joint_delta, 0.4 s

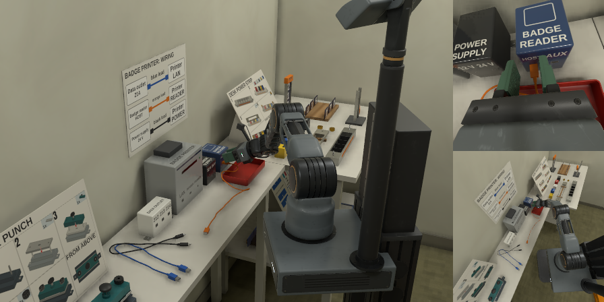R joints 87 72 63 91 52 52, 247 -649 77, 81 -41 -42, -45 -89 -1, 34. Torso joints 537. Base. Camera 390 1293 978, -6 -91 -41, -100 7 0

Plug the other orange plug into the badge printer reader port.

R497430614398622438500 B500500500
